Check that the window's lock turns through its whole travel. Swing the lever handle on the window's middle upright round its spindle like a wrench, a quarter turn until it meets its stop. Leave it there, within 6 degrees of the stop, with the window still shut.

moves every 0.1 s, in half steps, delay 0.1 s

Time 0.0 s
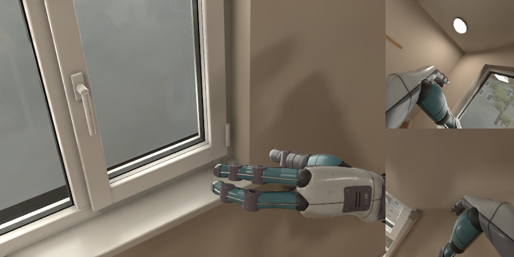C533 R576777558405505468468495594119t521486652i530630654m506630655e741741546 L516605386422513561562532571119t521513652i530370654m506370654e574720346

hold
L490506508t500497501i500503501m500504500
L474516520502502499500t500496501i500505501m500505500
L455530536t500496501m500505500
L437544550502504499500t500497501i500502500m500501500
L429550560505504497500t500494501i500502500m500502500
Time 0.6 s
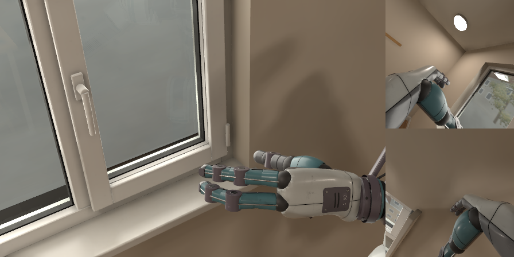C533 R576777558405505468468495594119t521486652i530630654m506630655e741741546 L509609392423513563563531571113t522509653i530376655m506375654e573723348

L430552562507504498500t500498500i500501500
L433550565506506500500t500497500i500502500
L435552566505506497500t500502499i500499500
L437550568505506497500i500499500
L436550570507504498500
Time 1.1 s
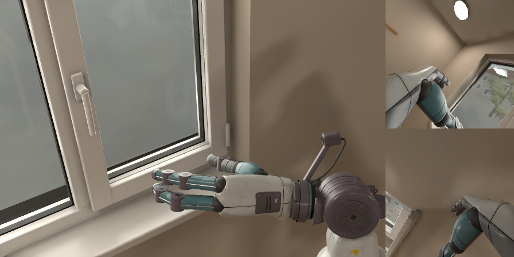C533 R576777558405505468468495594119t521486652i530630654m506630655e741741546 L491623409427512567568526569109t522506653i530377655m506376654e571733359

L438550573507504498500
L441550574507506498500
L445550577507508498500
L449550578507506496500e487530557
L450548580507506496500
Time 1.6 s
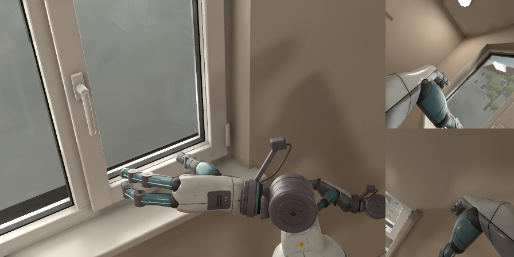C533 R576777558405505468468495595119t521486652i530630654m506630655e741741546 L474636430431510572572520566110t522507653i530376655m506376654e567742374

L452546582507508496500
L455546585507508498500
L457544586507508496500
L458540588509508496500e488522569
L460536591509508496500e488518569
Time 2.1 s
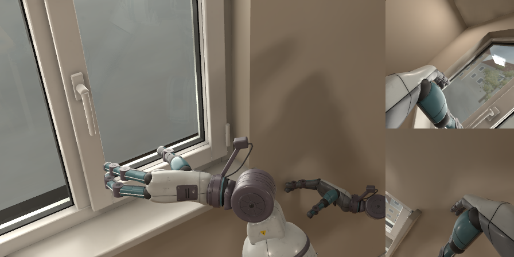C533 R576777558405505468468495595119t521486652i530630654m506630655e741741546 L462648452437507577577513562110t522507653i530376655m506376654e563749391

L460536591510510494500e488516571
L459530593512510495500e487512573
L463526585512510495500
L467516572509508496500
L473510555507506496500
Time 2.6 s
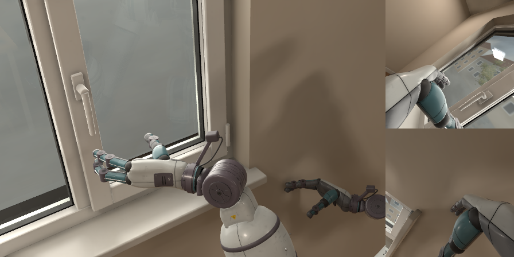C533 R576777558405505468468495594119t521486652i530630654m506630655e741741546 L452656477444502583583504556110t522507653i530376655m506376654e559753410

L479504540505506497500
L488500524504504499500
L494500507
hold
L501500498
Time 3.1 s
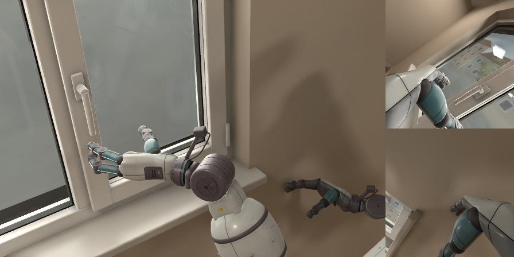C533 R576777558405505468468495594119t521486652i530630654m506630655e741741546 L448656484447500585585500553110t522507653i530376655m506376654e557752418

hold
L491496510
L476492527
L467492545e473482532
L464496557
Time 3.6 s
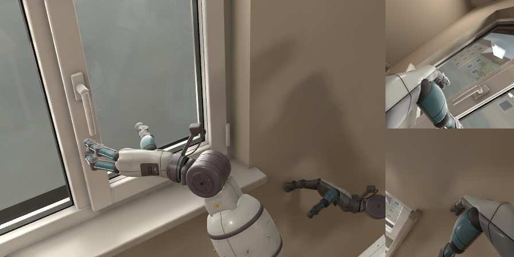C533 R576777558405505468468495594119t521486652i530630654m506630655e741741546 L445655488447500585585500553110t522507653i530376655m506376654e555751421

L466500557e473480526
L471498556e471474507
L477500550e476478512
L482498545e482482514
L490502539e484486504
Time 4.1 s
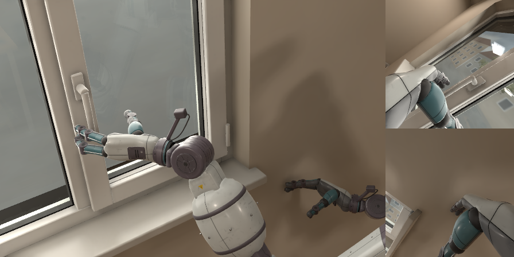C533 R576777558405505468468495594119t521486652i530630654m506630655e741741546 L436655503447500585585500553110t522507653i530376655m506376654e548746426

L500498531500500500500e486486496
L510502525e494494498
L518498519
L523498516501500498500
L528496520503500495500i500504501e500500506
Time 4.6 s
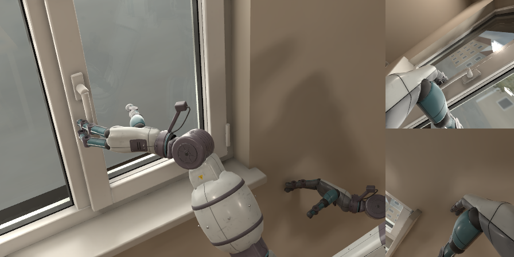C533 R576777558405505468468495594119t521486652i530630654m506630655e741741546 L438655509447500585585500553113t522507653i530372653m506376654e546743427

L531490523507500489500i499508502e489488495
L535484524510502484500i499514504e484484506
L542476528514502477500i498519505e480480522
L549468534516500471500i498524507m499508501e473472526
L552462536516500469500i497527507m499510501e465460522
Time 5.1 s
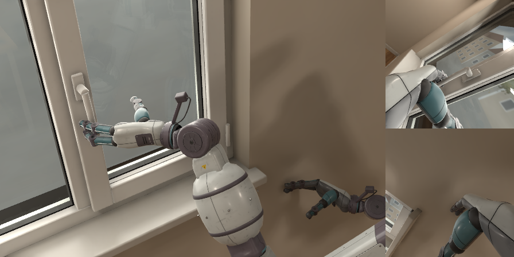C533 R575777557405505468468495594119t521486652i530630654m506630655e741741546 L441653511448499585584485552119t522507653i532362649m507369653e543740428

L551458536518500470500i497530507m499512501e462454519
L547454533518500470500i497532507m499512501e458448518
L543450532518500470500i498534507m500512501e457442516
L541448532516500471500i499534507m501511501e457436514
L540444529516502471500i499535507m501510501e457434514
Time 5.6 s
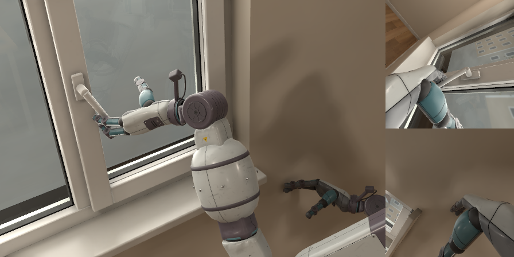C533 R575777557405505468468495594119t521486652i530630654m506630655e741741546 L447645515447499585573449546115t522507653i529368651m505376654e533729431

L536442528518502472500i500535506e462438525
L533440525516502471500i501536506e465438532
L531436525515502473500i501537505e465432524
L525436521515502473500i501537505m501504500e464428511
L520434518517502475500i502538505m502502500e466426504
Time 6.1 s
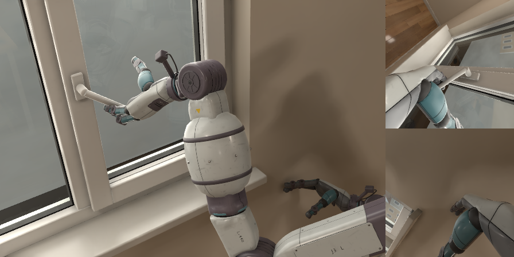C533 R575777558405505468468495594119t521486652i530630654m506630655e741741546 L450636517446500584554423535110t522507653i528372653m505381655e524715435

L516434517517504475500m502500500e467426500
L513434514517504475500i503537505m501499500e469426498
L507436512517504475500m500498500e475432508
L502434509517504475500i503537505m500498500e478436513
L500434508517504475500m499497500e480434505
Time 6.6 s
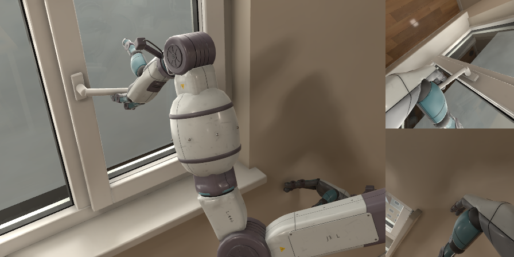C533 R575777558405505468468495594119t521486652i530630654m506630655e741741546 L450625517446501584528406519111t522507653i528372653m507380655e518700435

L497440505516502479500i503538505e482442504
L493444504514502485500m499498499e489458526
L493456504511502490500m500499500e495474542
L496460507507504498500m500499500e498478541
L498460508503502503500i502540505e498478524
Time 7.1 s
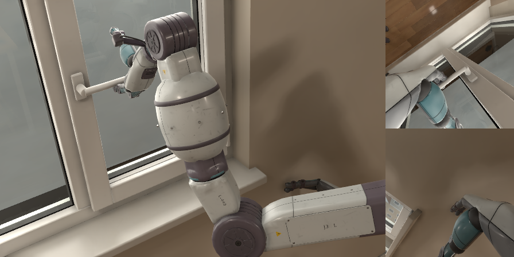C533 R575777558405505468468495594119t521486652i530630654m506630655e741741546 L448618516447502585506400507113t522507653i529370652m506377655e515691441

Le497480512
hold
Li502544506
Li502545506
L502474507t500503500i503541508m500496500
L502484507t500507499i503540508m500492500
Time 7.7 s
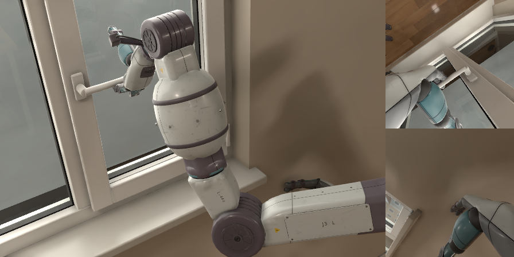C533 R575777558405505468468495594119t521486652i530630654m506630655e741741546 L448618516446502584504400505115t522507653i530367652m506376655e515690444

L502496509i503536508
L499508510i502535507m500497499
L498516508i501530506
L498520506m500501500
L502520499502504507500i500517502
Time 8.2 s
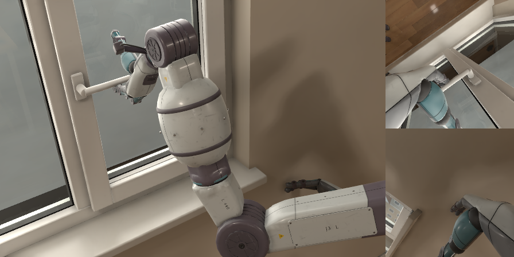C533 R576777558405505468468495594119t521486652i530630654m506630655e741741546 L448623515446502584506400506117t522514652i533384658m506369654e517695443

L512516487504504507500i500508501
L524512465506502508500i499500500
L536510443508502508500i498484498
L543506431511502507500i498478495
L547504423513502507500i498480495e520550456
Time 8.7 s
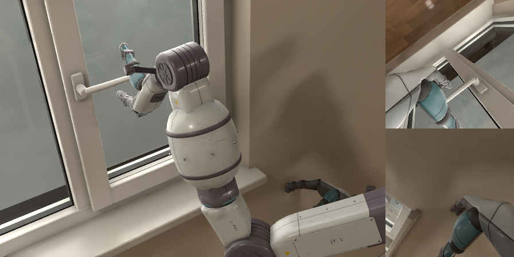C533 R576778558406505468467495594119t521486652i530630654m506630655e741741546 L454628507448494585512401501115t522514652i531386658m506370654e520706438

L546502425512502509500
L546502427512502509500i499495499
L539500440511502507500
L528500456507502504500
L515498475
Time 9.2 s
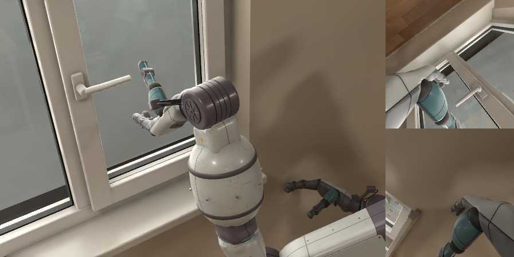C533 R576778558406505468467495594119t521486652i530630654m506630655e741741546 L465629489449482584518402490119t522514652i530372654m506370654e526719428

L504496491
hold
hold
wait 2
L502496501
L502494501
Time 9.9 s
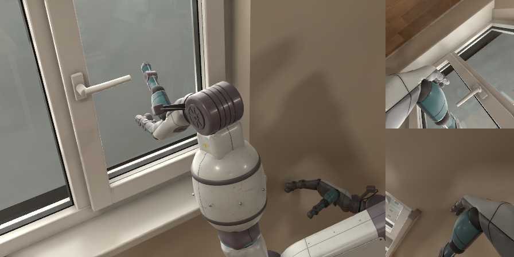C533 R576778558405505468468495594119t521486652i530630654m506630655e741741546 L466629487450481584519402489119t522514652i530372654m506370654e527720427

L502492501
L502494499
hold
hold
hold
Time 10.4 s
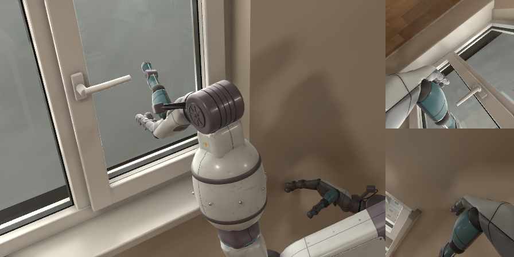C533 R576777558405505468468495594119t521486652i530630654m506630655e741741546 L466628487450481585518402489119t522514652i530372654m506370654e527719427

hold
hold
hold
hold
hold
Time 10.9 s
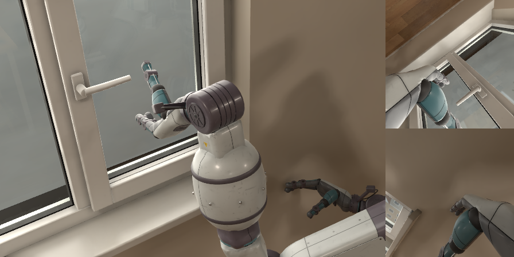C533 R576777558405505468468495594119t521486652i530630654m506630655e741741546 L466628487450481585519402489119t522514652i530372654m506370654e527719427

hold
hold
hold
hold
hold
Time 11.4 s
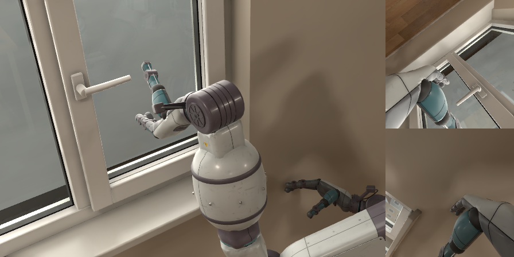C533 R576777558405505468468495594119t521486652i530630654m506630655e741741546 L466628487450481585519402489119t522514652i530372654m506370654e527719427

done
